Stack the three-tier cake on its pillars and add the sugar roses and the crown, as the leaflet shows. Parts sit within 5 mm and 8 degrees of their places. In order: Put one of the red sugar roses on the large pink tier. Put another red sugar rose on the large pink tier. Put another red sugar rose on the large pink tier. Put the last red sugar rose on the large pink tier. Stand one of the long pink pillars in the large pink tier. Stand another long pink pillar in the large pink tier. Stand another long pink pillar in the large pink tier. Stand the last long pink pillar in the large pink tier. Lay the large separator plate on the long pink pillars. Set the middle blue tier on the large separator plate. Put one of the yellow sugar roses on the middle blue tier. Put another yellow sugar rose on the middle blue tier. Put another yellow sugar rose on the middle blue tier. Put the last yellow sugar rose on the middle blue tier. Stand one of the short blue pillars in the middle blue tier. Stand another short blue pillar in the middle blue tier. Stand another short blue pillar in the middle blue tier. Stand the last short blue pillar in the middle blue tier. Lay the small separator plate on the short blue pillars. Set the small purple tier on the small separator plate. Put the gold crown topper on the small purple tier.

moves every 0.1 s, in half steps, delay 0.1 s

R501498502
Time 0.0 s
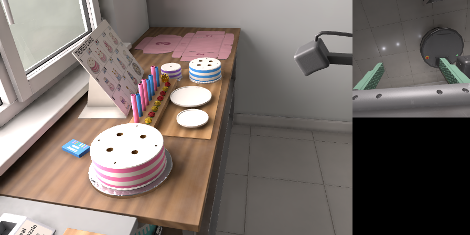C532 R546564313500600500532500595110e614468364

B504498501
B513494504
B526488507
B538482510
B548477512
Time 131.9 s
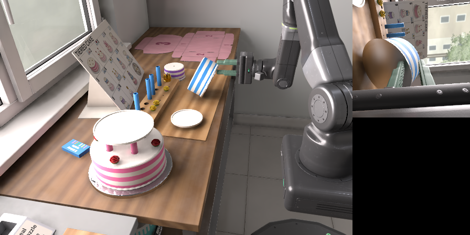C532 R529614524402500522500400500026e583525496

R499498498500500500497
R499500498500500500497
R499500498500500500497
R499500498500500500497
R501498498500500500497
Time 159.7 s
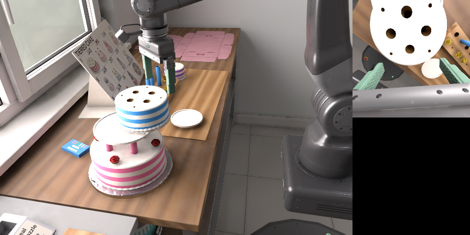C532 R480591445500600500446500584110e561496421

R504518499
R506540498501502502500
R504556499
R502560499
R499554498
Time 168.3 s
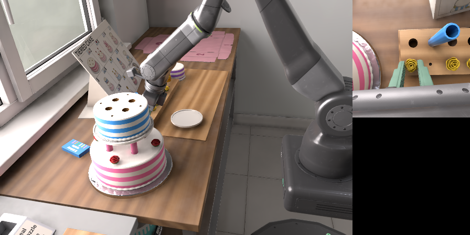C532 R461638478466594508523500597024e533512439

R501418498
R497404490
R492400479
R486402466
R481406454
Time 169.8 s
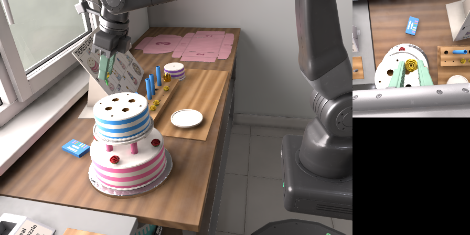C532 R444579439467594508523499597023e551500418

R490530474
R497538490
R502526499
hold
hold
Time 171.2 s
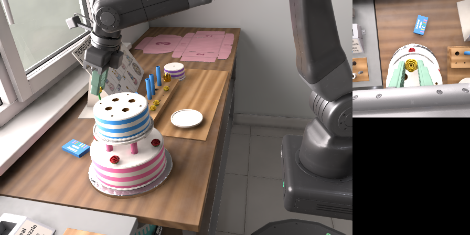C532 R440587432467594508523500597023e547502416

R502520501
R502526501
R502530501
R502520499
hold
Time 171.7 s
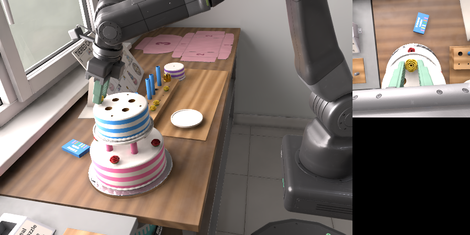C532 R440594432467594508523500597023e544503415

hold
hold
R502498501500500500507
hold
hold
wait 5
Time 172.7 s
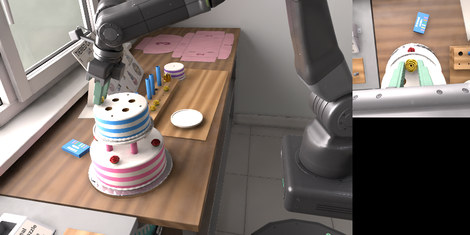C532 R440594432467594508523500597030e544503415

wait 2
R502478499
R502456501
R508446512
R515454529
R525480557
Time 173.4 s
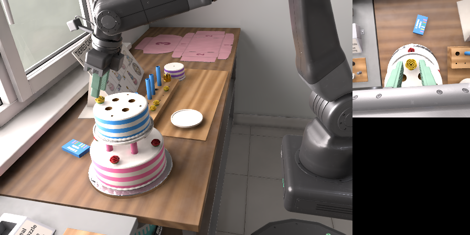C532 R441587433467594508523500597030e547502416

R534508582
R539530595
R541538594
R541544592
R541548592
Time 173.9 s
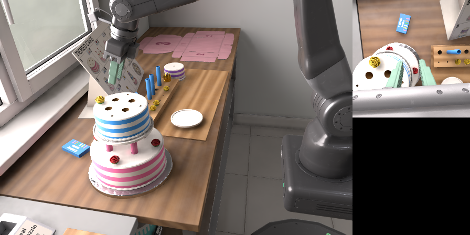C532 R449589454467594508523500597030e551500423

R540550590
R540552589
R537556587
R537558585
R535562579
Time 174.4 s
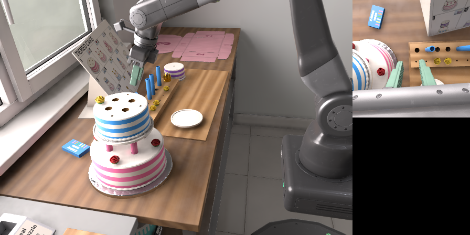C532 R460605480467594508523500597030e547503436

R533570574
R528580563
R522586548
R513576525
R506556507
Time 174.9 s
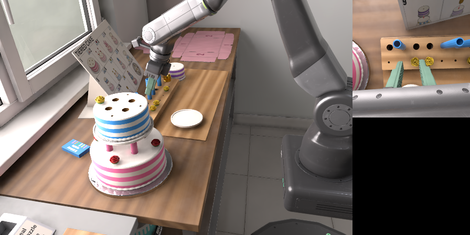C532 R467624497467594508523500597030e540509446

R504528499
hold
hold
hold
hold
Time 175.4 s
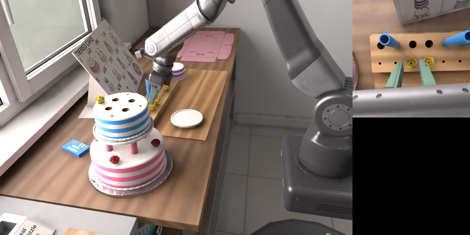C532 R467632498467594508523500597030e537512448

hold
R499498498
hold
hold
R501498498
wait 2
R502512499
R501526498
R501534498
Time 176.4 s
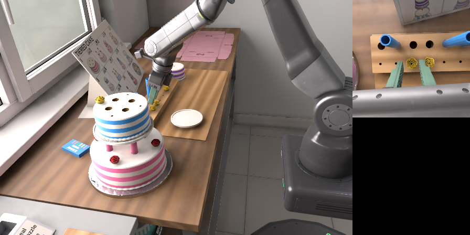C532 R467633497467594508523500597030e536513448

R503532497
R502524499
R502514499
R502506499
hold
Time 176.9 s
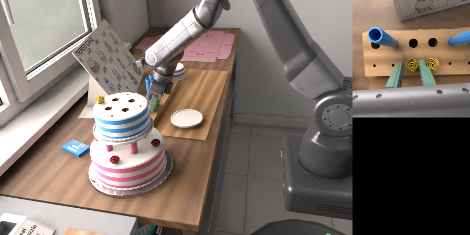C532 R467640497467594508523500597030e532516450

hold
hold
R501498498500500500491
hold
hold
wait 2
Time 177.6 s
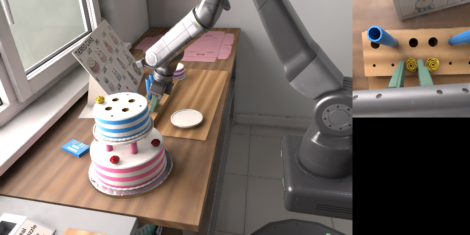C532 R467641497467594508523500597024e532516450

R502498499500500500497
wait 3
R499478498
R501454498
R503430497
R507416494
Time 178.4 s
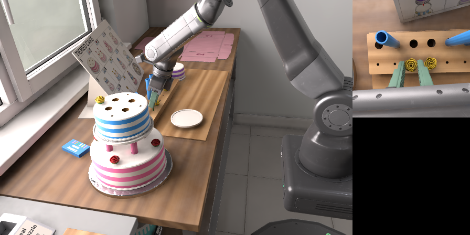C532 R467634497467594508523500597024e535514449

R511406480
R512402463
R511408443
R506418427
R503428416
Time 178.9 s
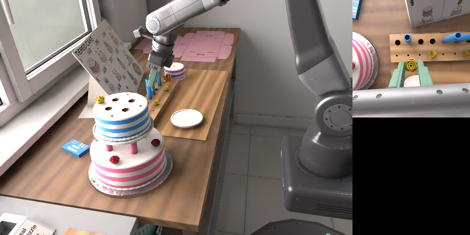C532 R470610488467594508523500597024e549503439

R500434411
R495440408
R492444407
R487448404
R485452402
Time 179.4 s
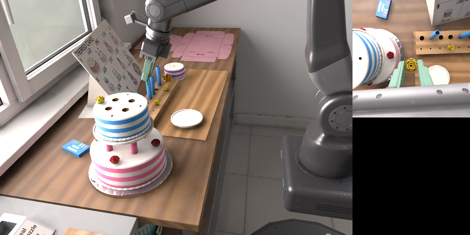C532 R468593464467594508523499597024e562496426

R482456401
R480458402
R474460401
R472464402
R468470401
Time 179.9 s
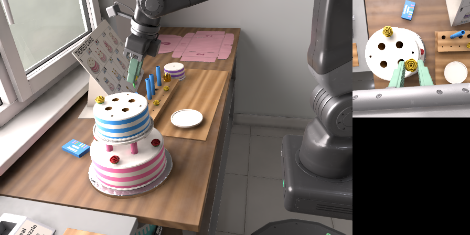C532 R462582437467594508523499597024e567494418

R462478405
R460496418
R461514436
R473532464
R487540489
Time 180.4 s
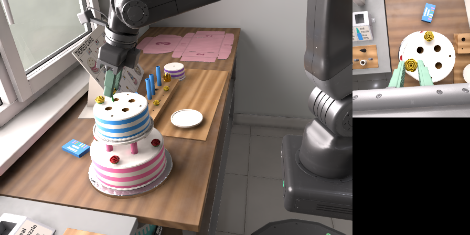C532 R452581415467594508523499597024e560497412

R498528501
hold
hold
hold
hold
hold
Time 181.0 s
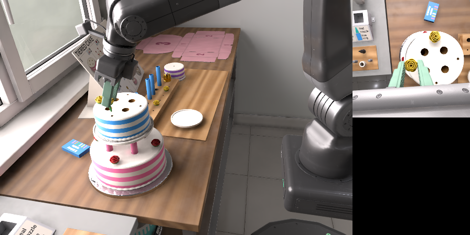C532 R451586415467594508523500597024e557498411

hold
R503498503
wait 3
R502506499
R501512498
R501518498
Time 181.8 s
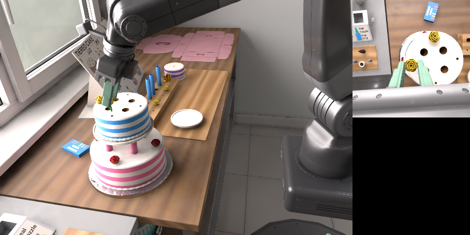C532 R451587415467594508523500597024e556498411

R502522499
R502528501
R502530501
R502518501
R502504501
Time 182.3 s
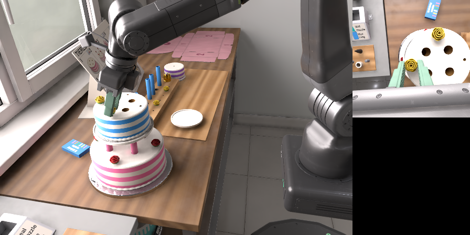C532 R451594415467594508523500597024e554499410

hold
hold
R502498501500500500506
hold
hold
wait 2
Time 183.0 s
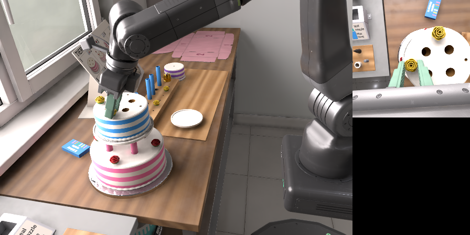C532 R451594415467594508523500597030e554499410

hold
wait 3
R502478499
R502456501
R503438510
R507436525
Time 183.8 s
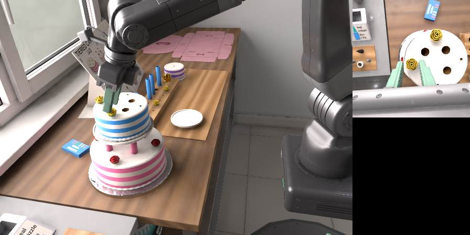C532 R451586416467594508523500597030e557498411

R513456554
R519486582
R522514598
R523528602
R522538600
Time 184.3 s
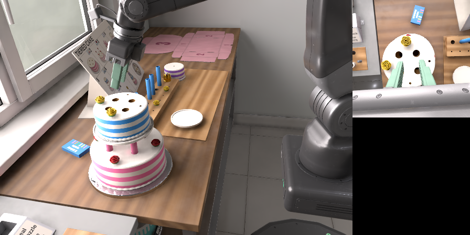C532 R455583434467594508523500597030e560496416

R522542598
R521544596500500500500
R523544595
R523548595
R522548593
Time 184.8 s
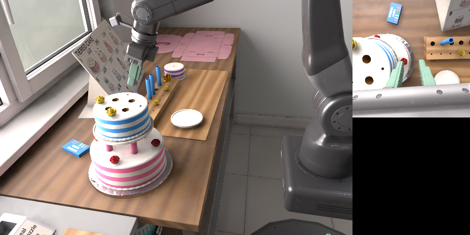C532 R460595460467594507523501597030e557498424

R520550592
R520550592
R521552590
R521554590
R521556588
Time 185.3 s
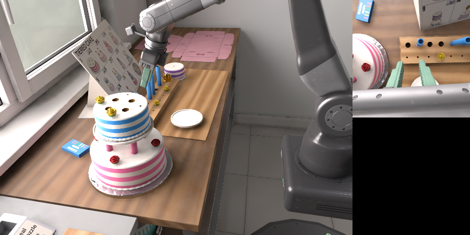C532 R465609485467594507523501597030e549502436

R520560586
R518566578
R515570567
R511564540
R507550517
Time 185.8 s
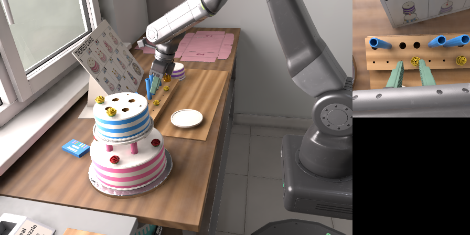C532 R470627506467594507523501597030e540511451

R503526503
hold
hold
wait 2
R501498496
R500498494
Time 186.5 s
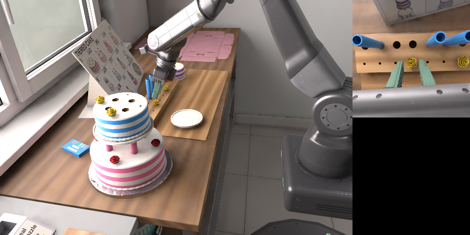C532 R470632507467594508523500597030e537514454

hold
hold
hold
R500510500
R500524500
R502532499
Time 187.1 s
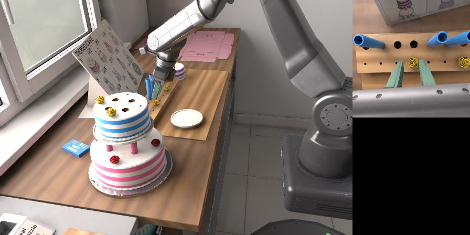C532 R470633507467594508523500597030e537514454

R502532499
R502524499
R501514498
R501506498
hold
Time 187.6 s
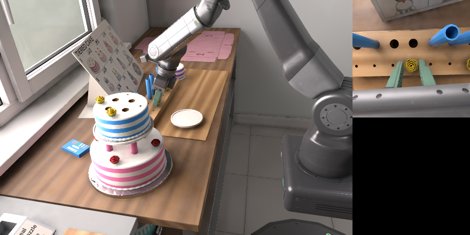C532 R470640507467594508523500597030e534518456

hold
hold
R502498499501500502492
hold
R501498498500500500500
hold
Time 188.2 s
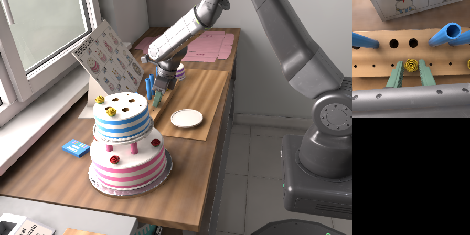C532 R470641507466594508523500597030e534518456

hold
R501498498500500500497
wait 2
R502478499
R501454498
R500428492
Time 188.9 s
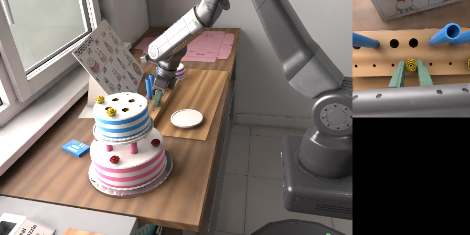C532 R470639507467594507523500597023e534517456

R498412480
R494408456
R488414435
R486420421
R485424417
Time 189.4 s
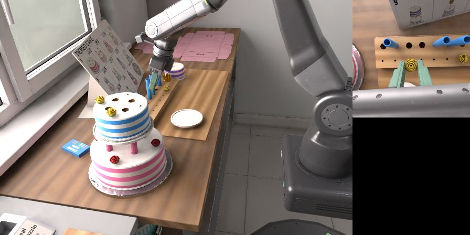C532 R468618498467594508523500597023e544507445

R484426413
R483430411
R485432411
R485432411
R484432409
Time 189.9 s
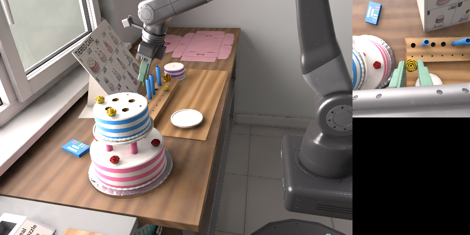C532 R464598475467594508523500597023e554499431

R483434409
R482438407
R483446409
R488468420
R491492440
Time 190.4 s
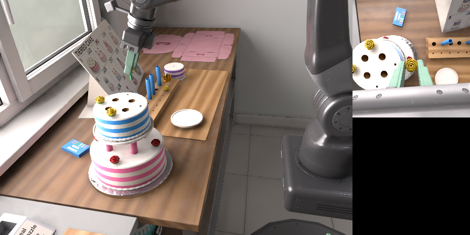C532 R459582451467594508523500597023e562496421

R495520466
R498536486
R499528498
R502510499
hold
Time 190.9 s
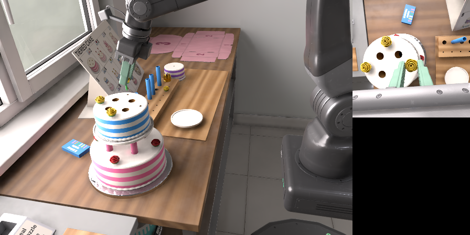C532 R457586442467594508523500597023e560496419

hold
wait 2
R502500501
R503500503
hold
hold
